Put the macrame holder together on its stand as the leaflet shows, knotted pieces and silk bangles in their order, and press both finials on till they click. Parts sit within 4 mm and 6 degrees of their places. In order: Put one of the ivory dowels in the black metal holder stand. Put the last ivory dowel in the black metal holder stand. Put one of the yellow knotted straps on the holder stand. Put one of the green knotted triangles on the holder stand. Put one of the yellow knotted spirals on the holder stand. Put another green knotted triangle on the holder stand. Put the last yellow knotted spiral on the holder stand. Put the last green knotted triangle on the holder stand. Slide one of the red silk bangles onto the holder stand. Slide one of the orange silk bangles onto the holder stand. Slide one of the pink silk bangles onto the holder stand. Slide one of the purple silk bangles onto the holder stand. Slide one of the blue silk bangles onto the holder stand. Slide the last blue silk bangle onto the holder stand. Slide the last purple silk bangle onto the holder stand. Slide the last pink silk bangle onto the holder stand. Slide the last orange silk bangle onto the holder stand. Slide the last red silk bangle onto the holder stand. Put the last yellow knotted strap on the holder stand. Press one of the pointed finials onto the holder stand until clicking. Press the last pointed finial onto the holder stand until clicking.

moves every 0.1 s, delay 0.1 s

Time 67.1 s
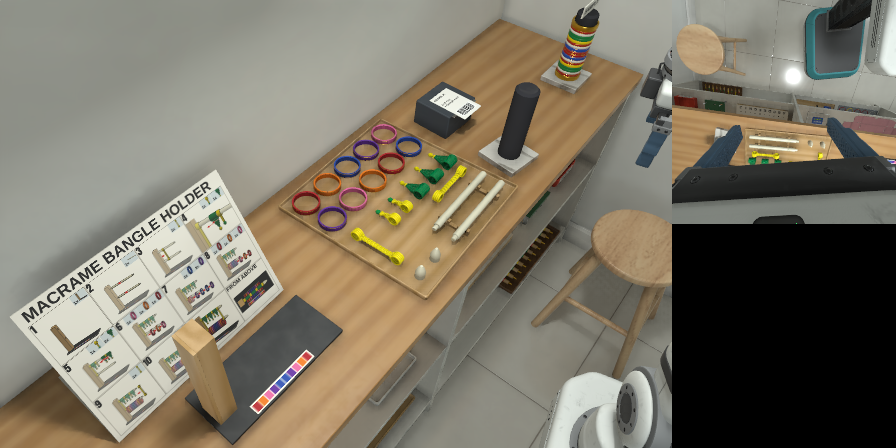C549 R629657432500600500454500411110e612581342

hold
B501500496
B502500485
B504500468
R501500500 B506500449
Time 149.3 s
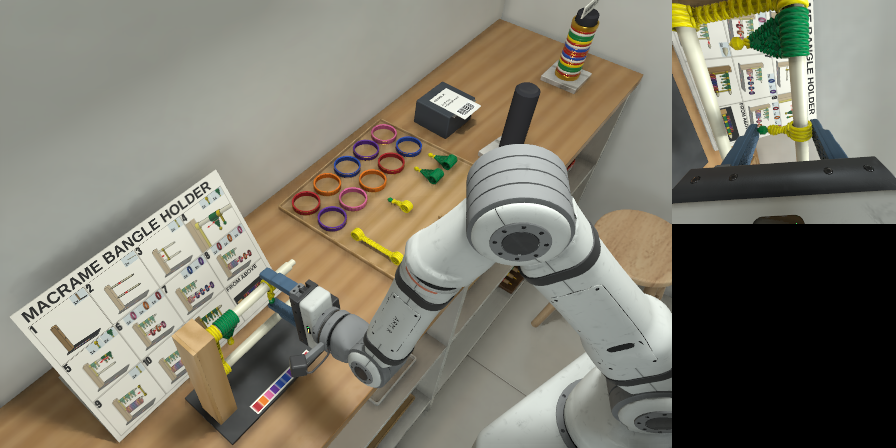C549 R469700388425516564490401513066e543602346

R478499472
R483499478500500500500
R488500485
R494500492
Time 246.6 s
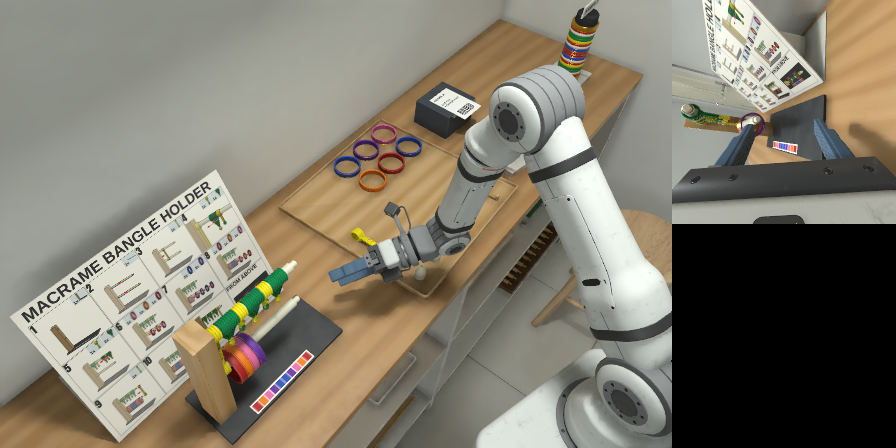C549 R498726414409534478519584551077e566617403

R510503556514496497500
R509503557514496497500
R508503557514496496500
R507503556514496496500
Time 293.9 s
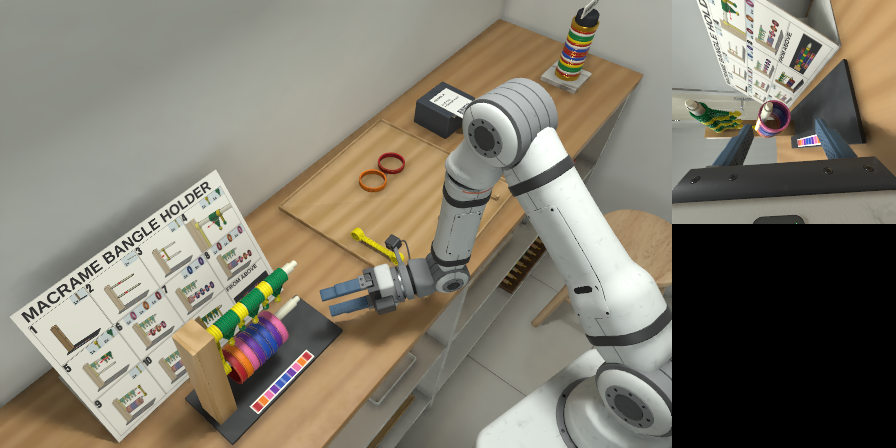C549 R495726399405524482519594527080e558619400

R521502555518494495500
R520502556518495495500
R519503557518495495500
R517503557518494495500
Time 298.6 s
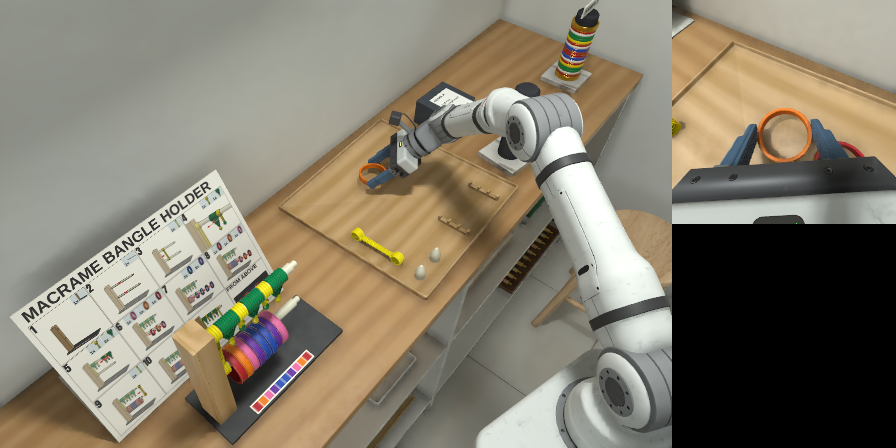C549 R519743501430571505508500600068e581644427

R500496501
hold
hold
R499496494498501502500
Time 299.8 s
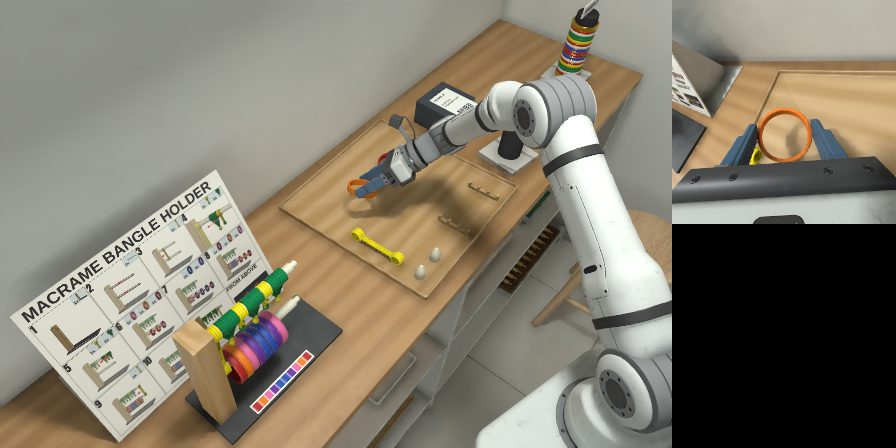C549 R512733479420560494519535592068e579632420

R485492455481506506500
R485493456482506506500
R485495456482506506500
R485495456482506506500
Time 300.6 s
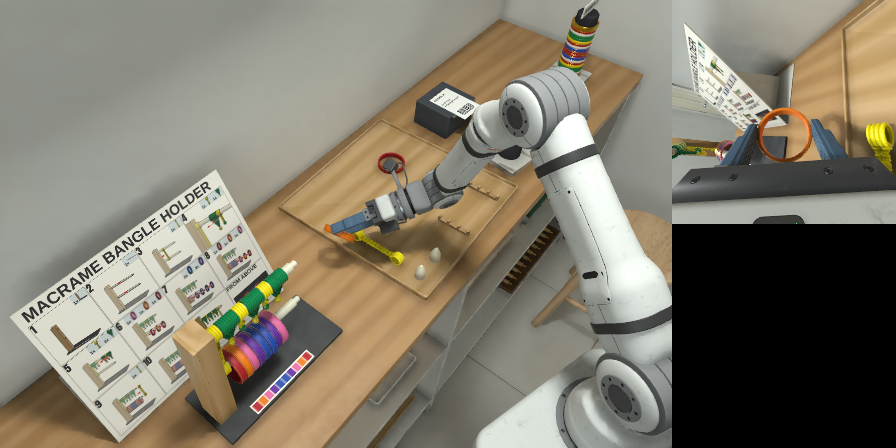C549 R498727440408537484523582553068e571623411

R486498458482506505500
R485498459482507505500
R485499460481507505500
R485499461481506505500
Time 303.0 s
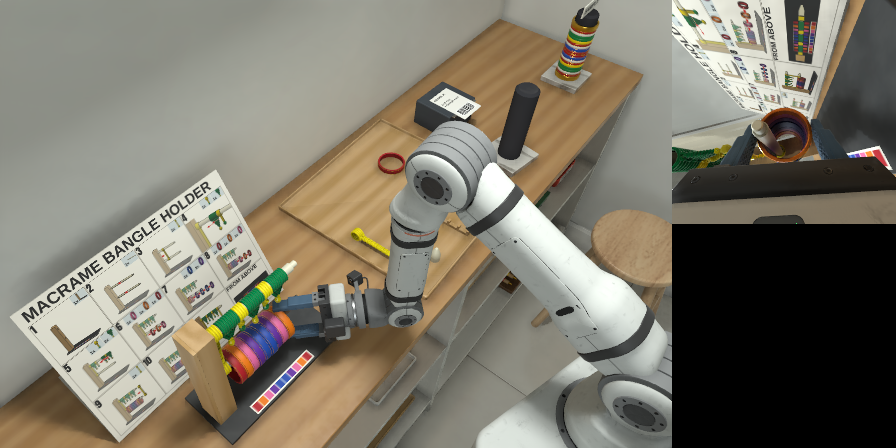C549 R471728389401510491511599487068e537630389

R500500500500500500514
R500500500500500500512
hold
hold
hold
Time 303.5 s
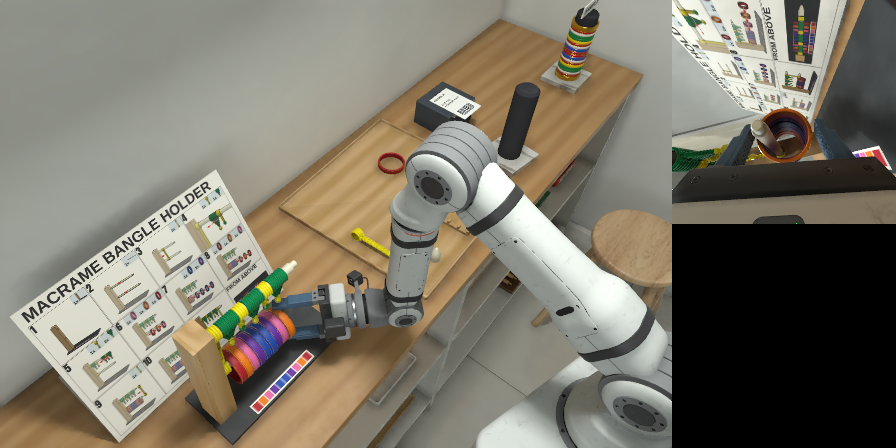C549 R471728389401510491511599487080e537630389

hold
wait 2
R508498494
R517496488501500499500
R529495488504499497500
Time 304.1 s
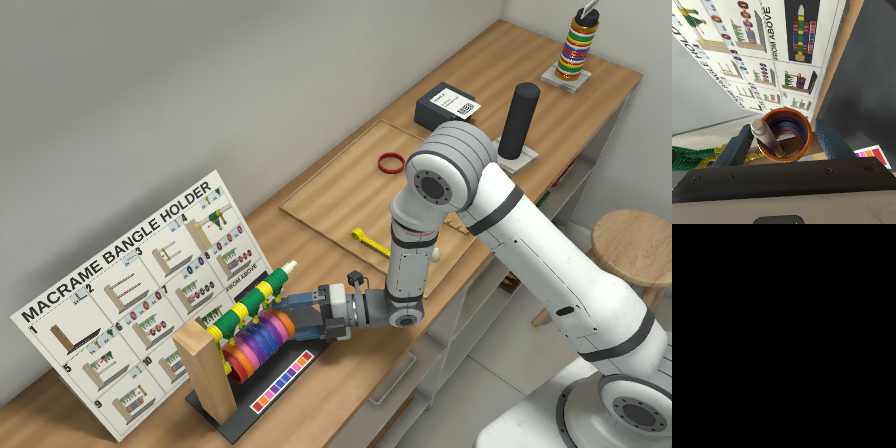C549 R472728388401510491511599487080e537629389

R536494494507498495500
R538496512512498493500
R534499529516498491500
R531500542517498490500
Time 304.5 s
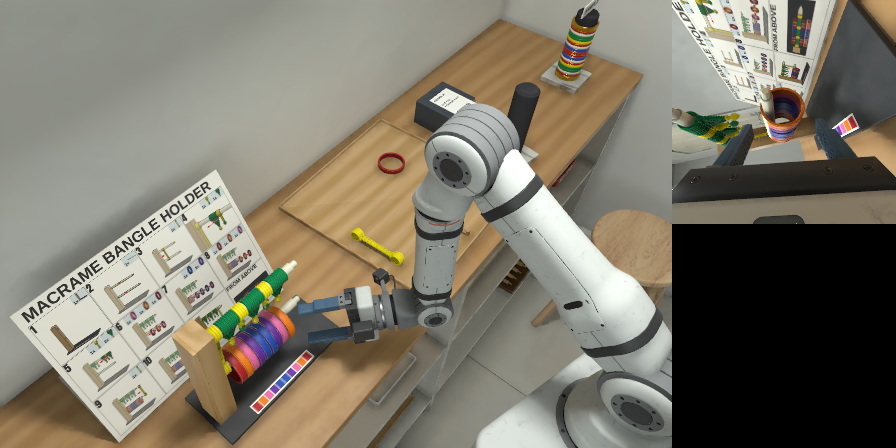C549 R485726387402517491518598497080e545622391

R530500549517498490504
R528500553517499490500
R526501555516499490500
R524501555515499490500
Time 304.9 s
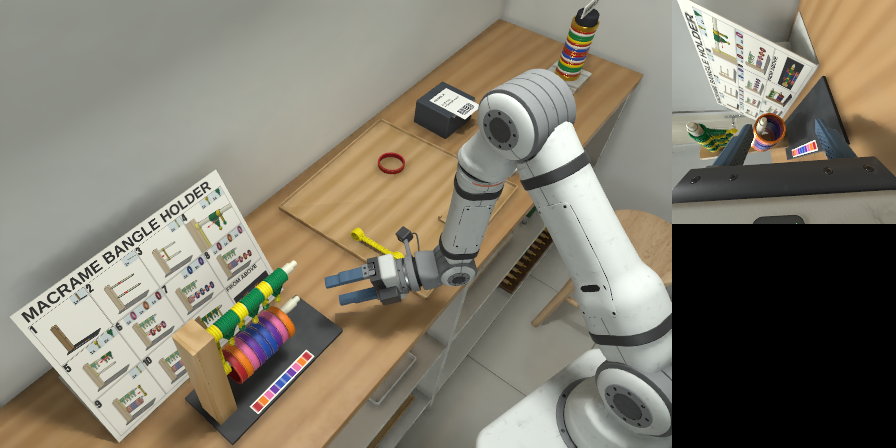C549 R498726406406533495531592522080e562614398

R523501556515500490497
R522502557515500490500
R521502557515500490500
R521502558514500491500
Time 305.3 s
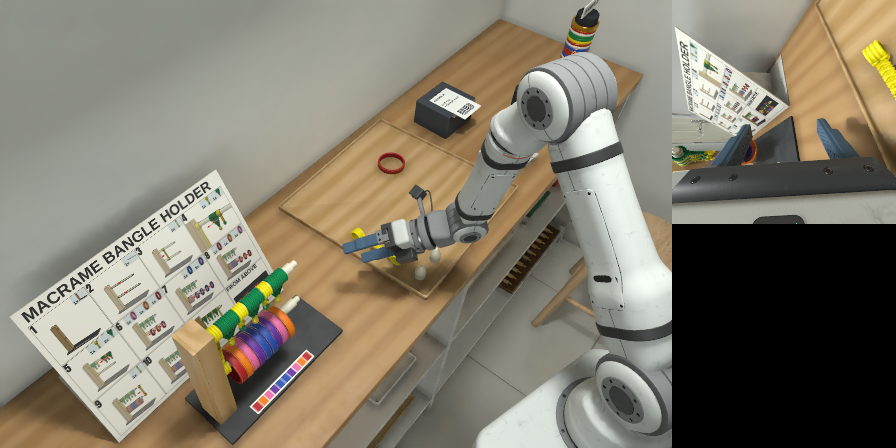C549 R508727430412546503543580541081e574611401

R521503557514500491500
R521504558514499490500
R520505558514499490500
R520506558514500490500
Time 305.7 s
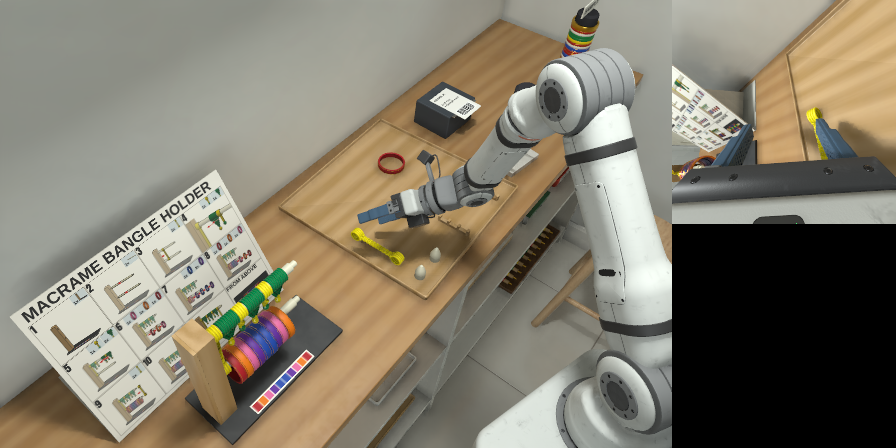C549 R517728454419557512553563557081e581612406

R520506557514500490500
R520506557515500490500
R519508558515500489500
R518510558515499488500
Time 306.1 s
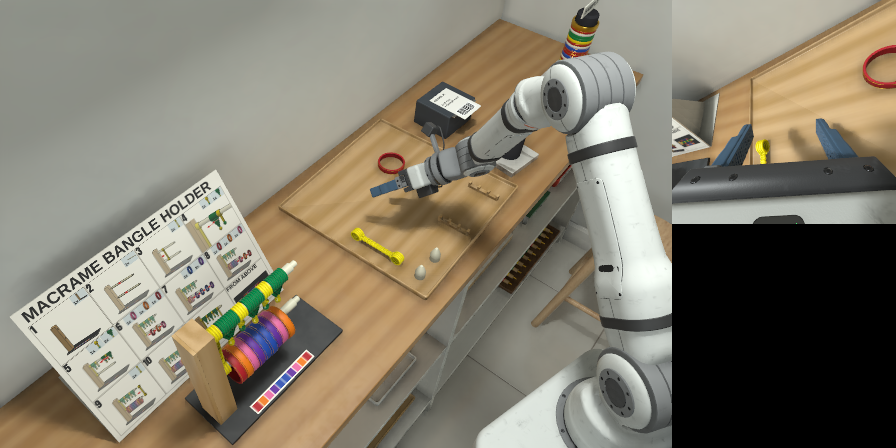C549 R526730478427564524560542568081e585617411

R517510558515499488500
R515512556515499488500
R513513552514499488500
R508512539511499490500
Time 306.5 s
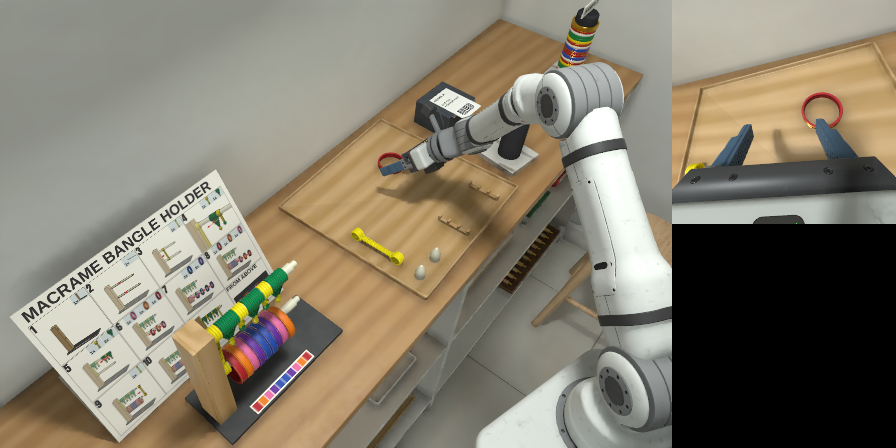C549 R534735503438569537563516576081e586626419

R504509524508499493500
R501505510
R500502503502500499500
hold
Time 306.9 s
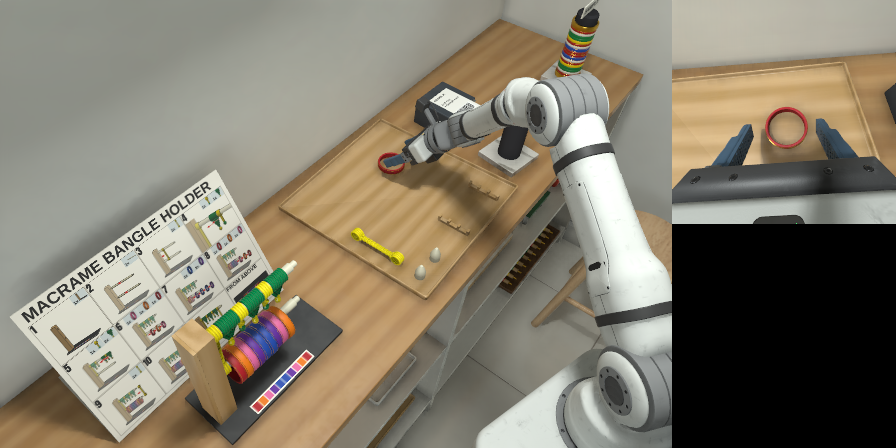C549 R536739514445571544563500578081e585633422

hold
hold
hold
R498503501
R496507502
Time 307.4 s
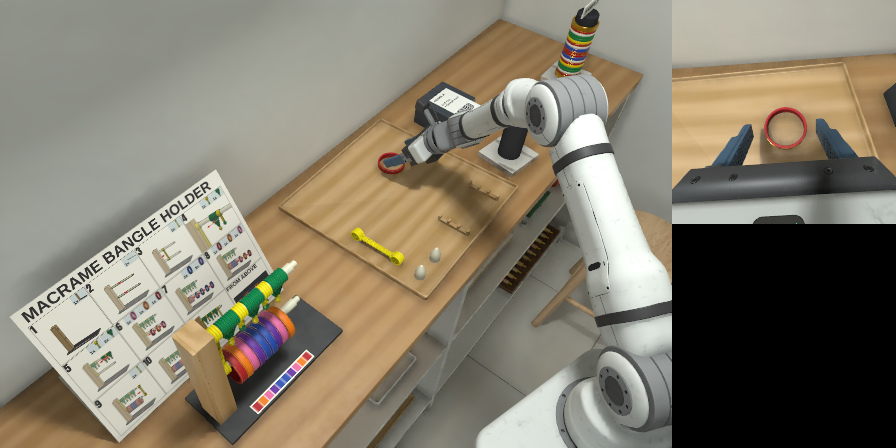C549 R536739515445571545563500578081e585633422

R494514504
R493517506499501501500
R494518506
R495514505500500500500
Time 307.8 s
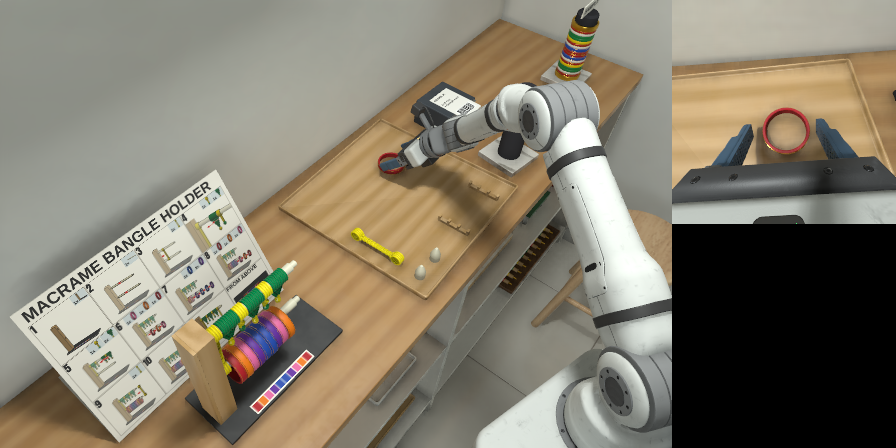C549 R534744516445571545564500577081e584638425

R496509503
R498505501
R499502501
hold
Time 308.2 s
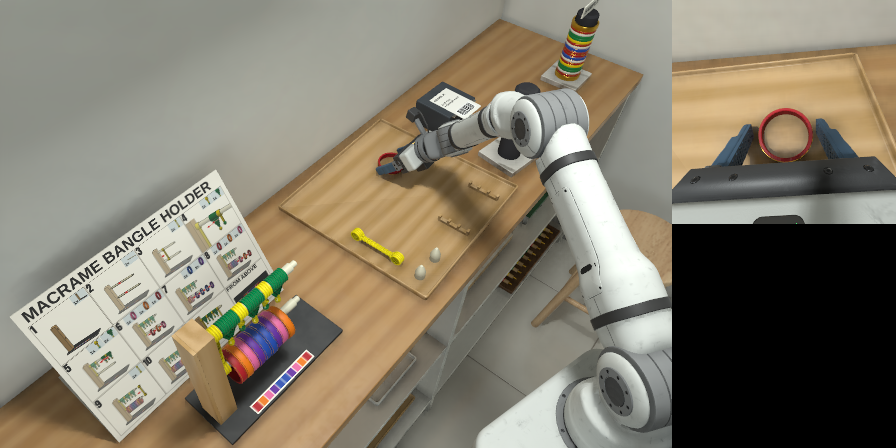C549 R532749518445571545563500577081e582643426

hold
hold
R500500500500500500460
R500500500500500500460
R500500499500500500460
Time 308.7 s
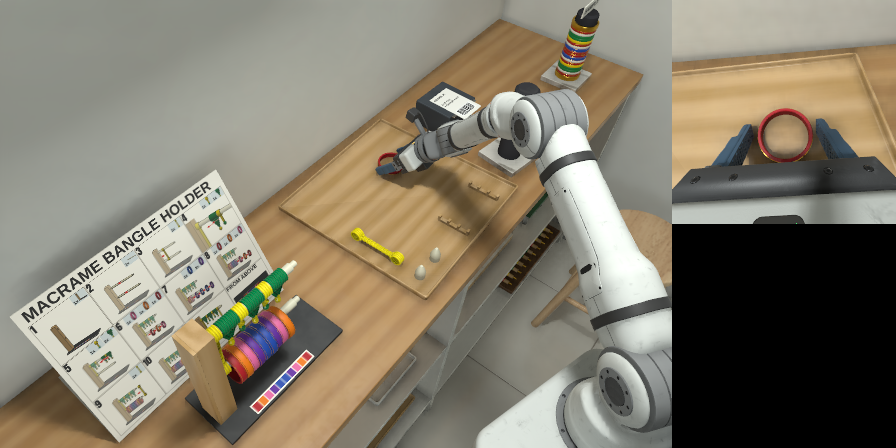C549 R532749518445571545564500577078e582643426

R500499499500500500460
R500499500500500500490
R500499500500500500490
R500498500500500500490
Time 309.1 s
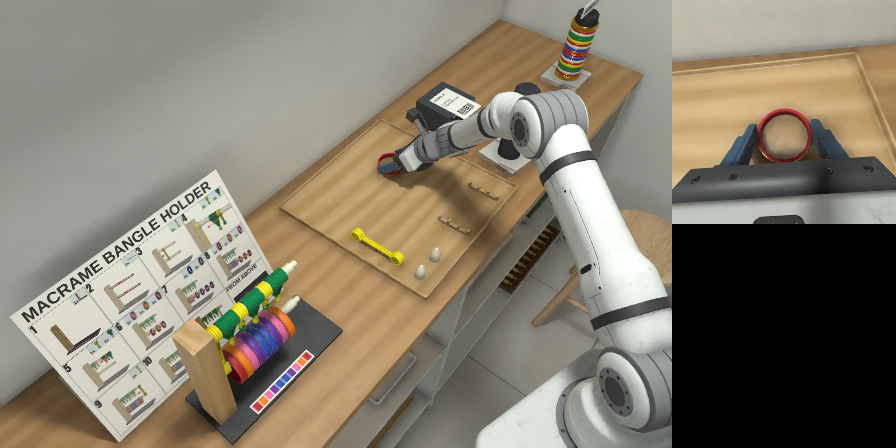C549 R532749518445571545564500577068e582643426

R500493500
R500487500
R501483500
R501483500
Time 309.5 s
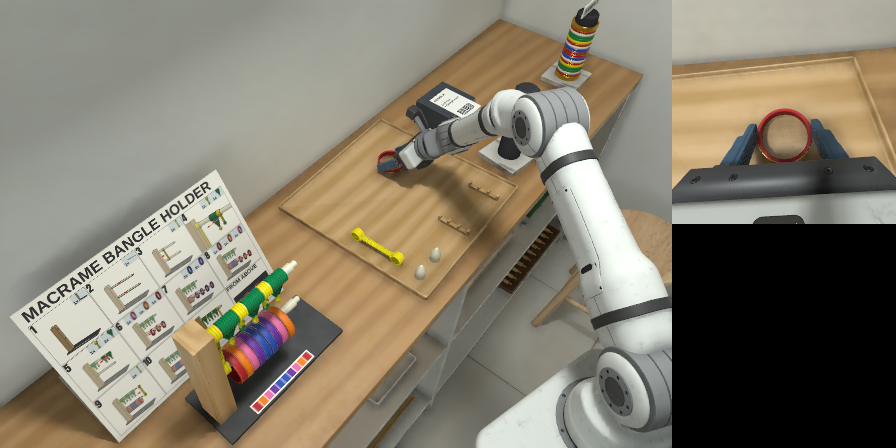C549 R532746518445571545564500577068e582641426

R500485500
R500491499
R500496499
hold
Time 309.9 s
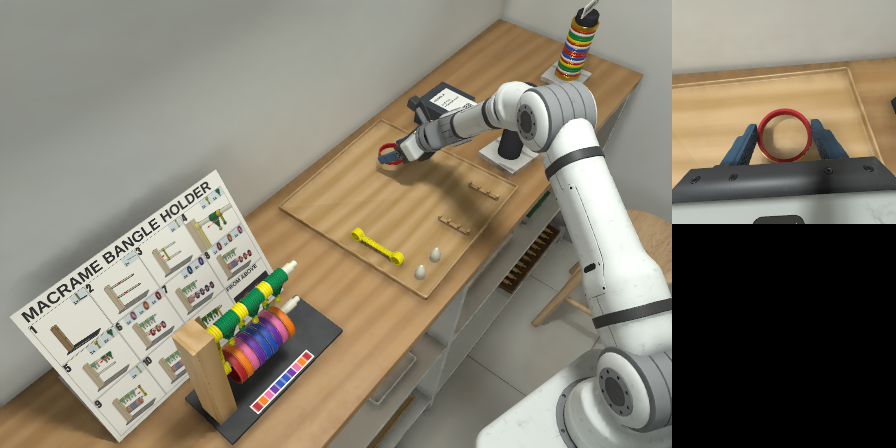C549 R532740518445571545564500577068e583637424

hold
R497496493498500502500
R494492484495501505500
R489488470490502509500
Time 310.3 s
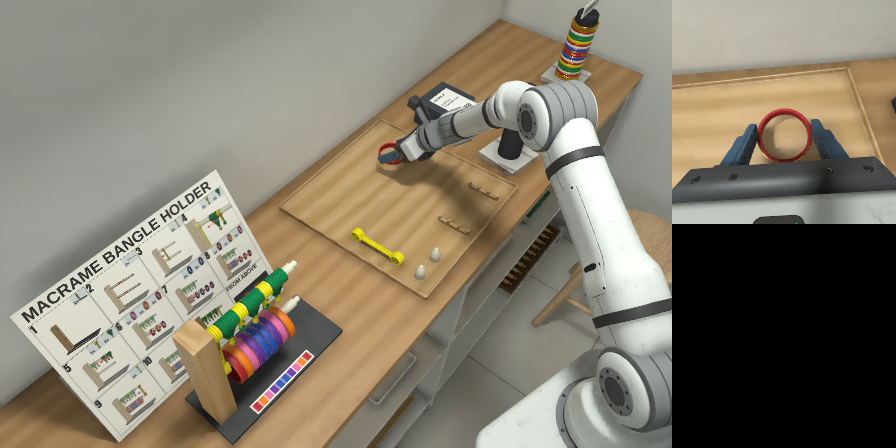C549 R532740517445571544564502577068e583636423

R485487459487502511500
R482487452485501513500
R480488449484501513500
R480489447483501513500
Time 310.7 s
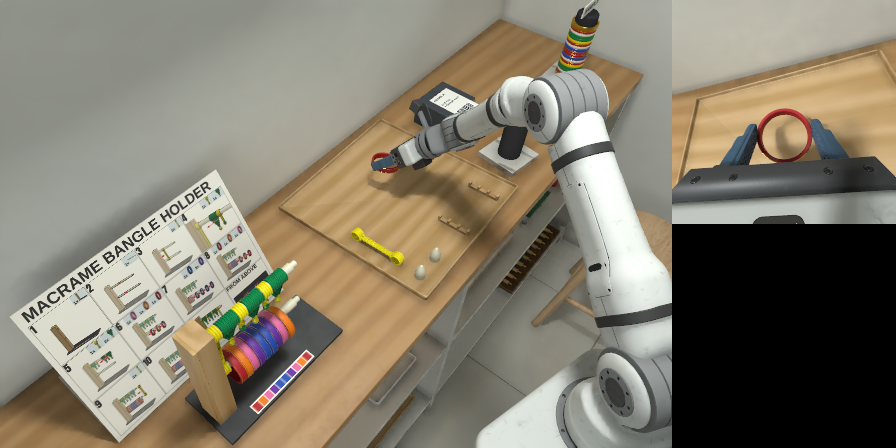C549 R526735501435568534564524573068e583628419

R479490445483501512500
R478492444483501512500
R478493444483501512500
R478493444483501512500
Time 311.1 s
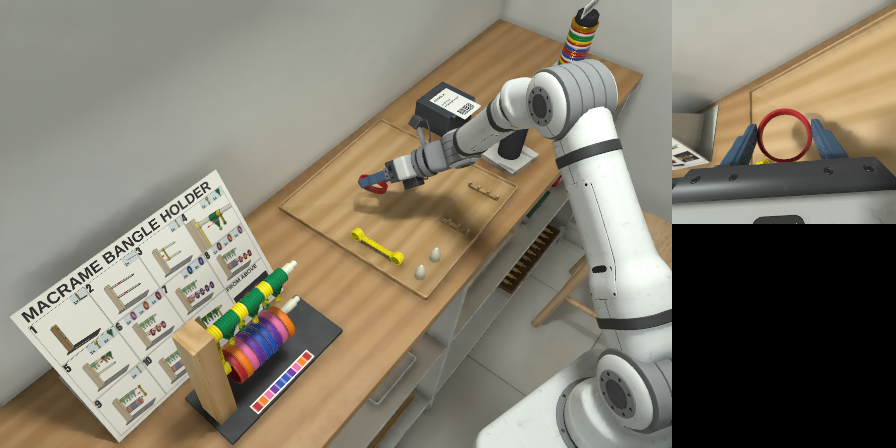C549 R517730479424562520559551563068e580621413

R478494443483501512500
R478495443483501512500
R478496444483500512500
R478497444483500511500
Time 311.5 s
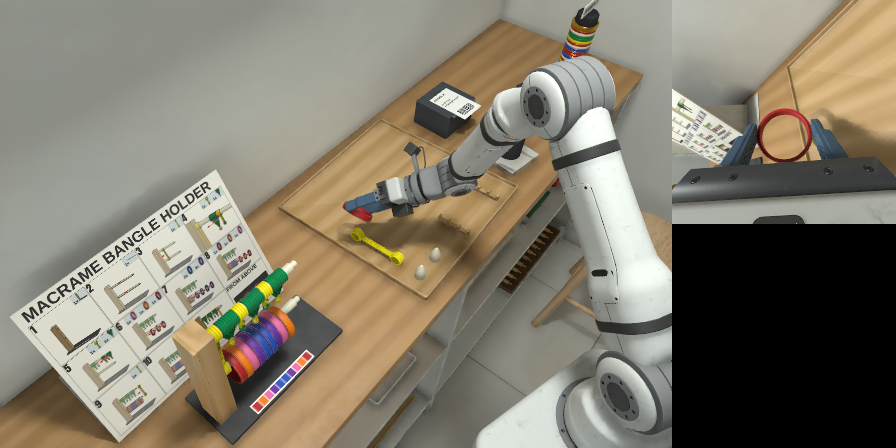C549 R508728456415551508549574546068e576617408

R478498445483501511500
R477498446483501511500
R477499448482501511500
R477499449482501511500
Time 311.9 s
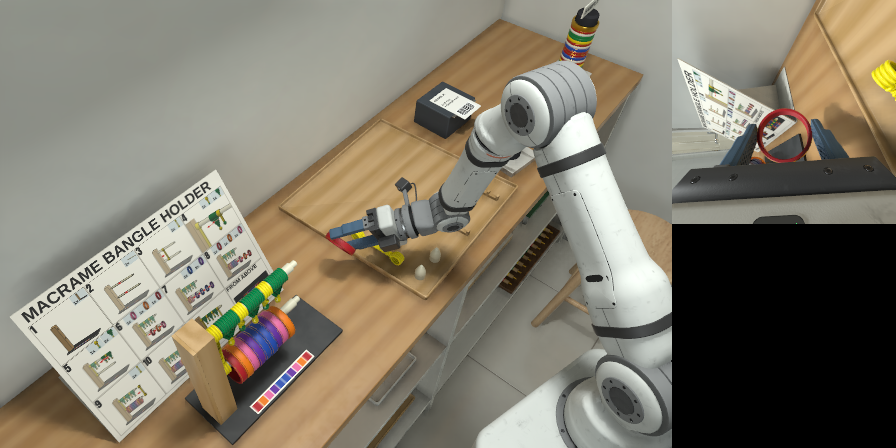C549 R498727433407537499536590525068e569618405

R477499451483501512500
R476499454484501512500
R477499459484501511500
R481499468487500508500
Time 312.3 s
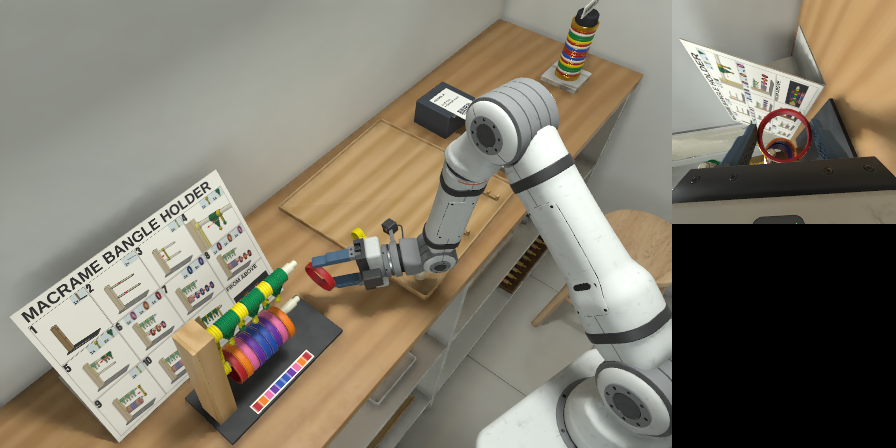C549 R488727412402520493520598501068e556623402

R487499479491500506500
R494499490
hold
hold
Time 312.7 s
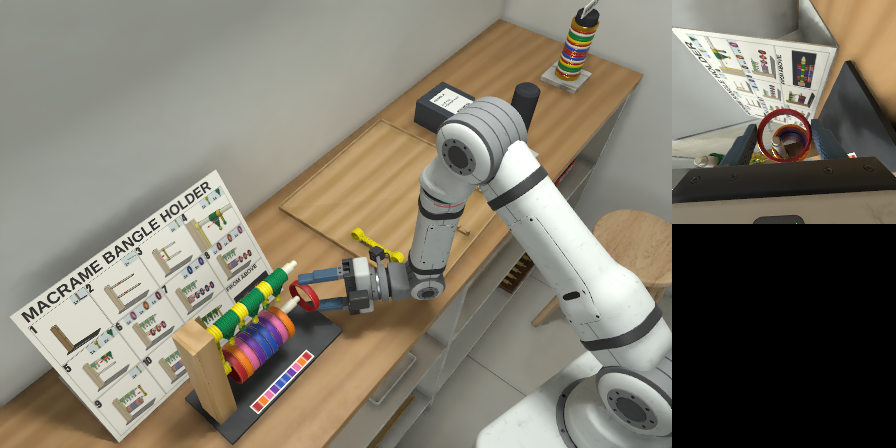C549 R482726403401510492511599488068e548628399

hold
R497500498
R495500494
R490500488
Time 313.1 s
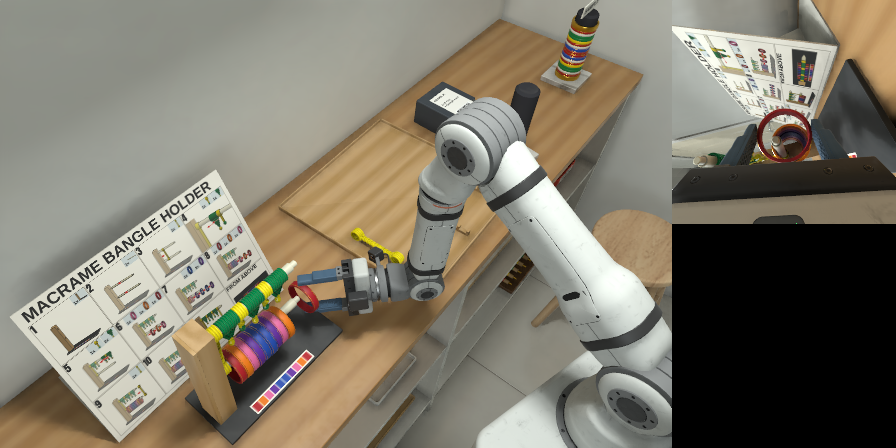C549 R481726402401510491511599488068e548628399

R487500483499500500500
R484501481
R485503482
R489504487
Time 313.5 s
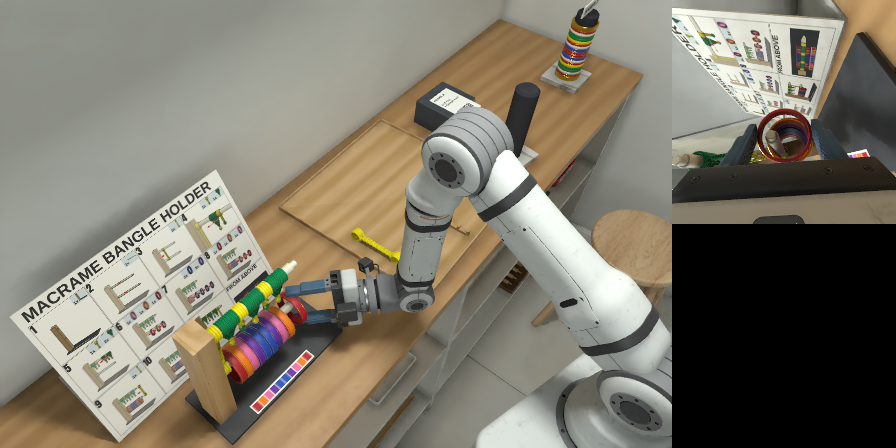C549 R475727395401510491511598487068e543628394

R494503492
hold
R500500499
R500500500
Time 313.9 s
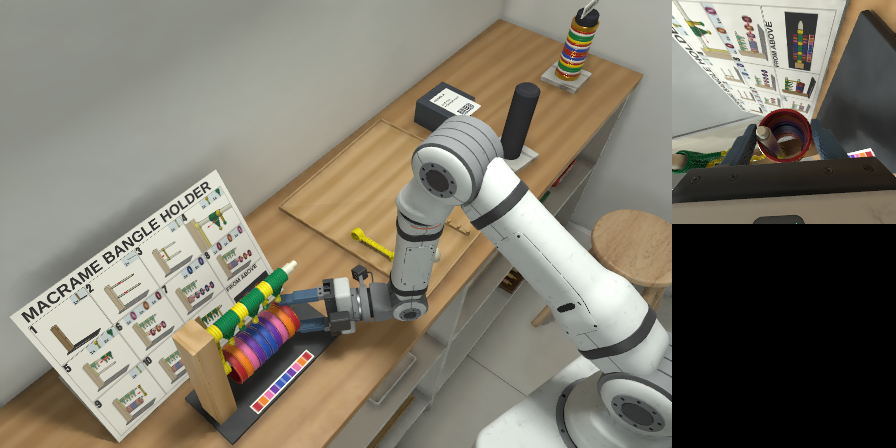C549 R473728392401510491511598487068e539629391

hold
R500500500500500500514
R500500500500500500512
hold
hold
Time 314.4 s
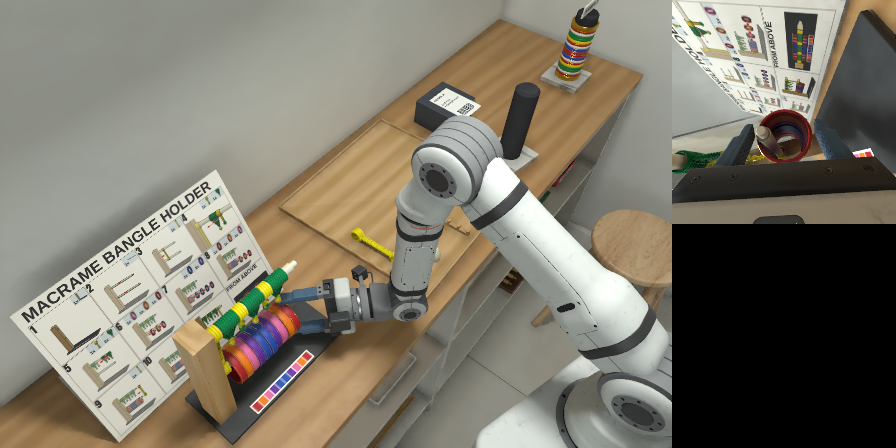C549 R473728392401510491511598487081e539629391

hold
hold
hold
hold
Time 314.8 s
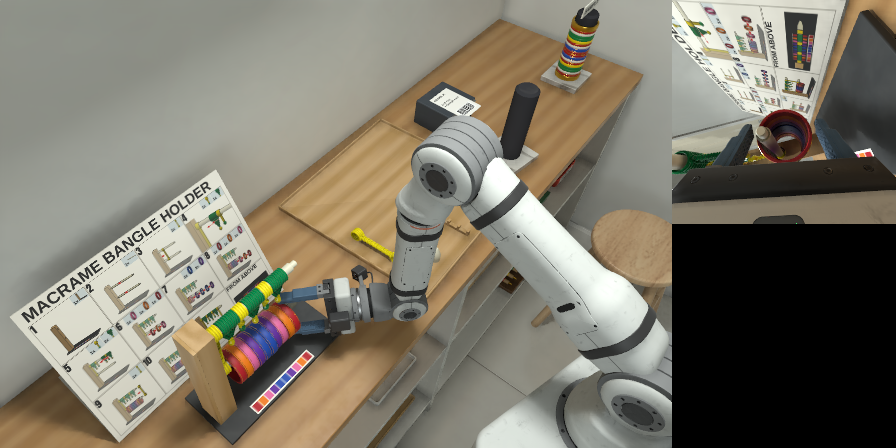C549 R473728392401510491511598487080e539629391

hold
hold
R507498494
R516496489
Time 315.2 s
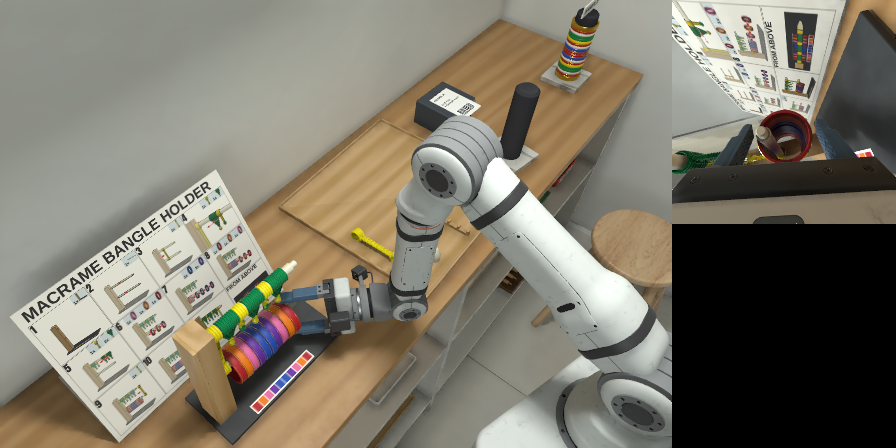C549 R473728392401510491511598487080e539629391

R526495485498502499500
R532496486496505497500
R529498495493509495500
R523501506490511494500
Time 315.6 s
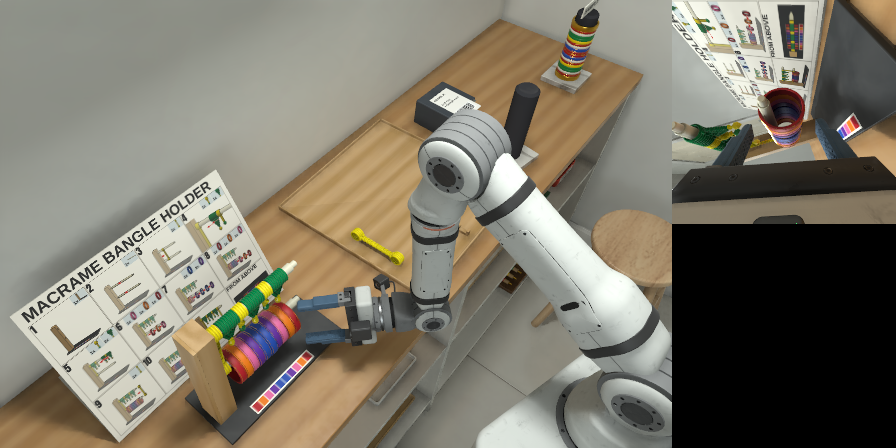C549 R484726386401513496514597482080e541626390

R519503514489512493500
R518504517489512492500
R516504518489512492500
R513505520490513493500
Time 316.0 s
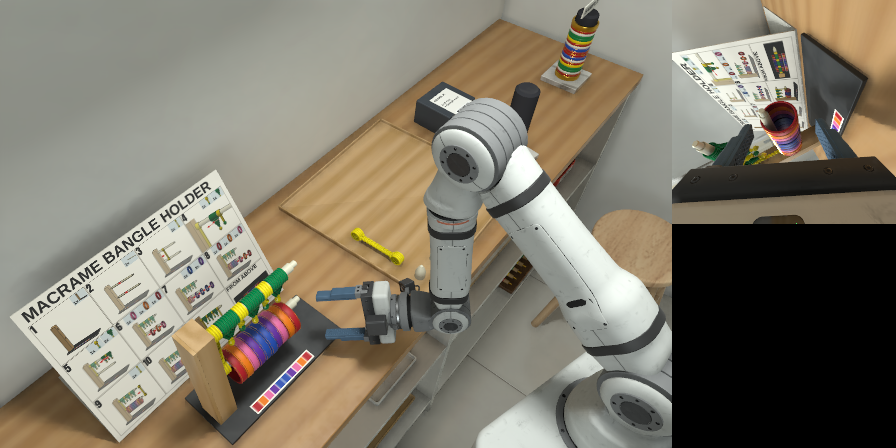C549 R492728392403524510519592464080e545621390

R511506521490513493500
R510506522490513493500
R510506523490513493500
R509507523489513493500
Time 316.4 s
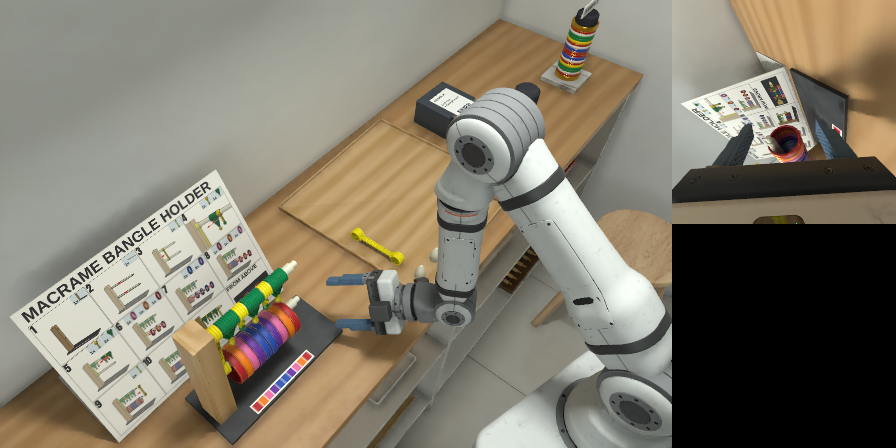C549 R497730401409535523519583448080e549617389

R508506523489513493500
R508506523490513492500
R508506523490513492500
R507507523490513493460
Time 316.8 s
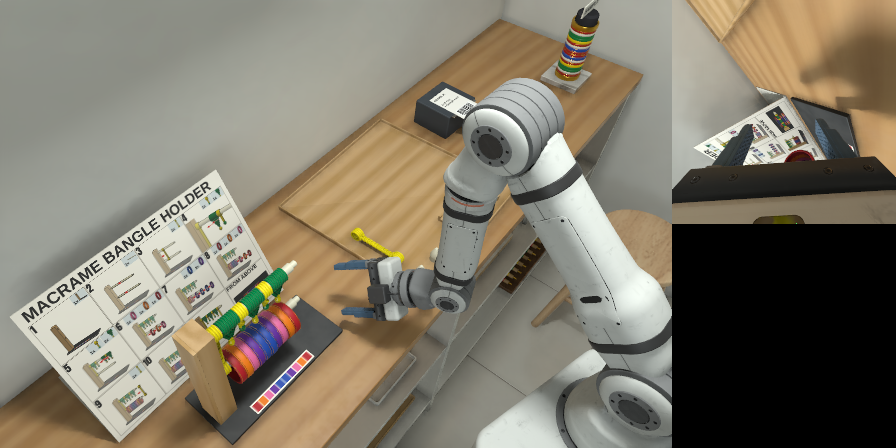C549 R501733411419548533516572432080e553612388

R507506523490513493460
R507506522490513493460
R508506522490513493460
R508506522490514493466
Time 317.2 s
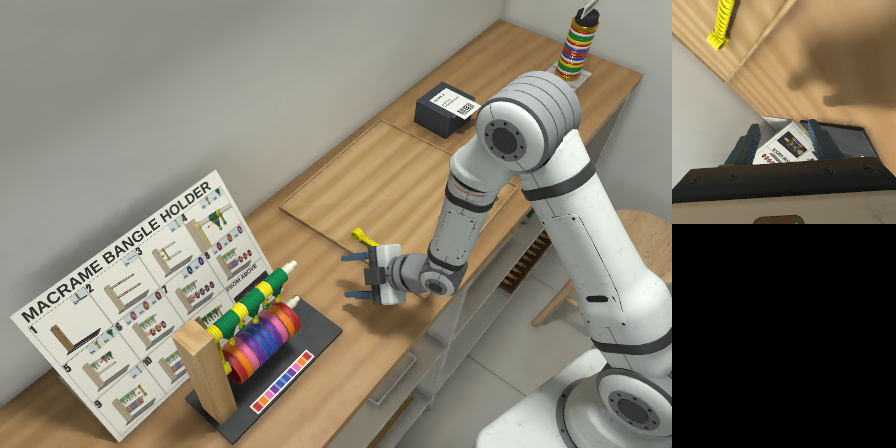C549 R504736420431561539508560420057e556609386

R507505521490514493500
R507504519490513493500
R508503519490513493500
R508503519490513493500
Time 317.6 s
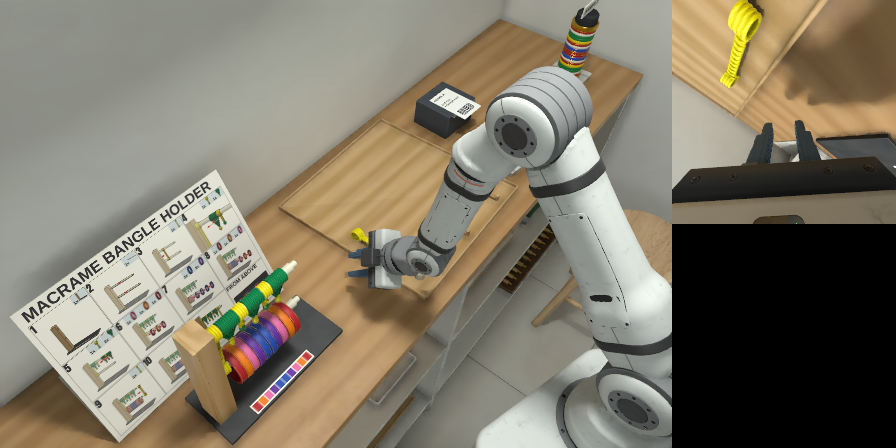C549 R507738429445573541497547412027e559606385

R508502518490513493500
R508501518490513493500
R509500517489513493500
R508500516489513493500
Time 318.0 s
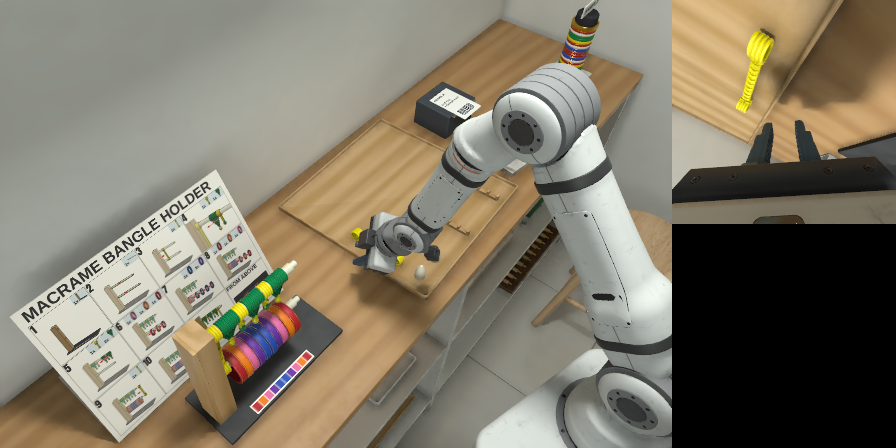C549 R510739436458582538485535408027e561605385

R508500515490513493500
R508499514490512493500
R508498514489512493500
R508498514489513493500
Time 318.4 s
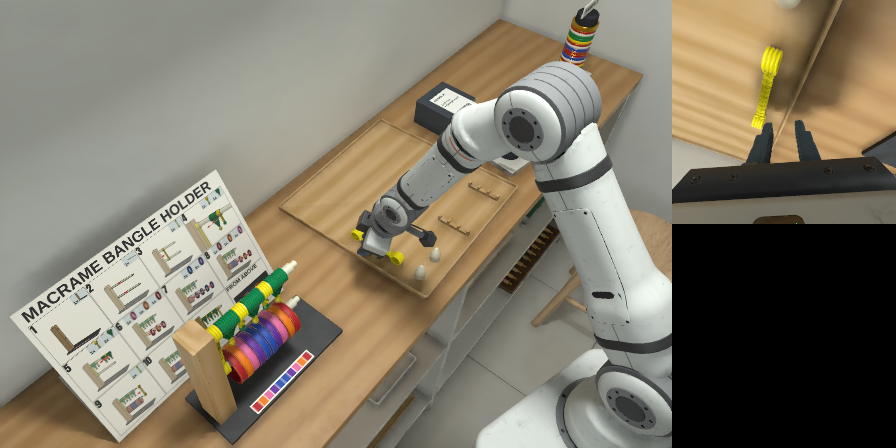C549 R514739442475592530469521407027e562606387

R508499512489513493500
R507498510489512493500
R507498509489512493500
R506499508489513493500
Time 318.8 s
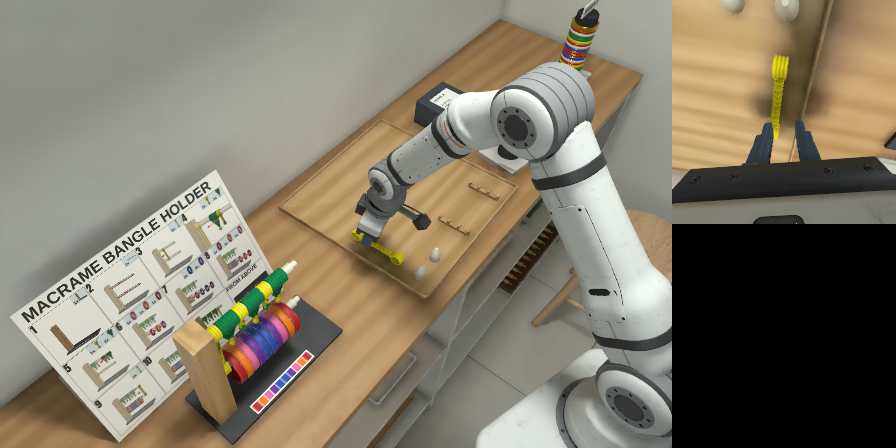C549 R517738447489598517454510412027e562608391

R505500506489512494500
R504500505490511494500
R504500503492509495500
R502500502494506497500
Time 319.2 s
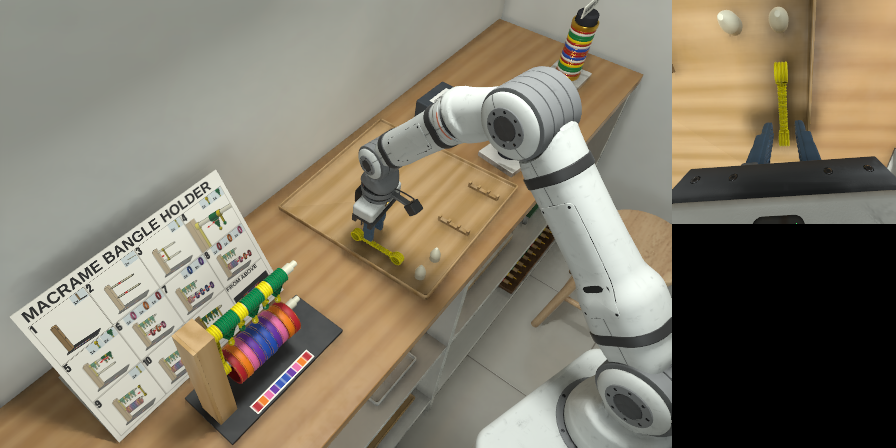C549 R519738450499600503440502420027e561613395

R501500501497503499500
hold
R500500499
hold
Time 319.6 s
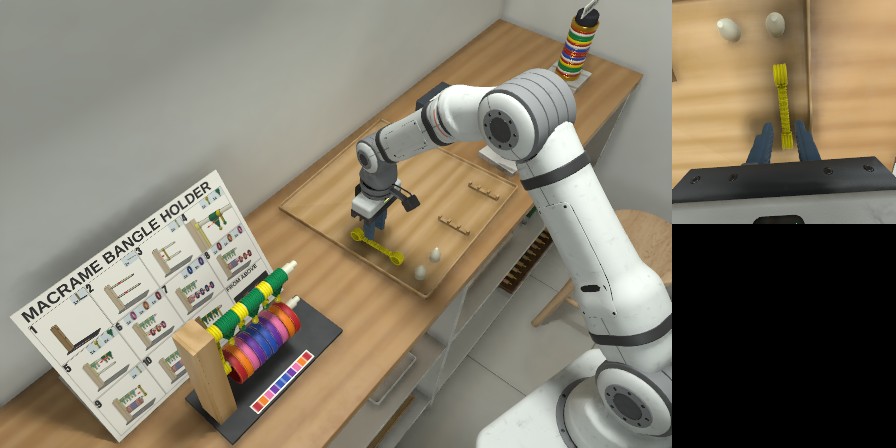C549 R519738450501600499437500423027e560615397

hold
R500504499
R500509499
R499516499
R499521500
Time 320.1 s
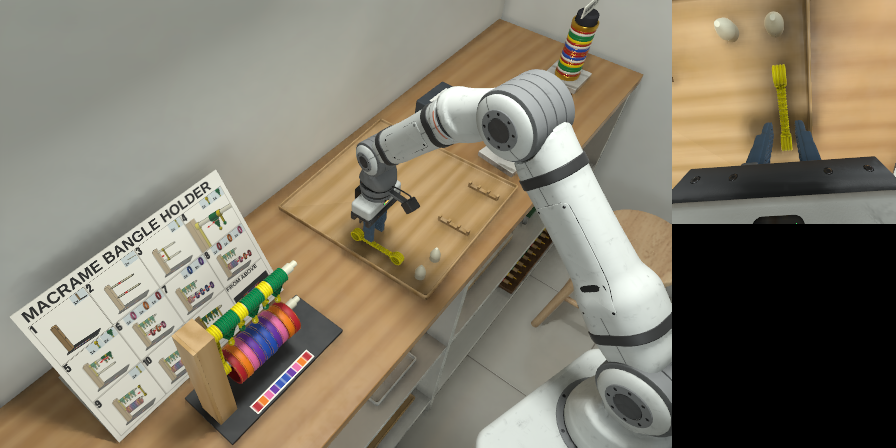C549 R519739450501600499437500423027e560616398

R499521501501499500500
R499517501
R499511501
R499506500
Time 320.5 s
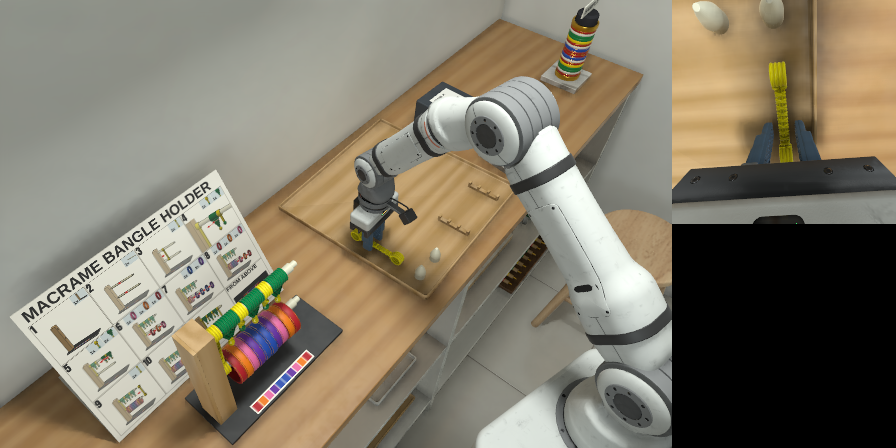C549 R519748450501600500437500422027e557621400

hold
R500500500
R500500500500500500473
hold
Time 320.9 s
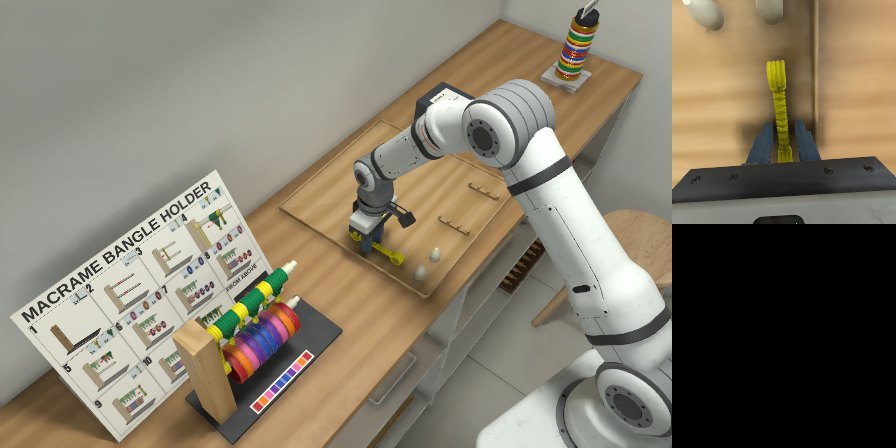C549 R519750450501600500437501422027e556622401

R500500500
hold
hold
hold
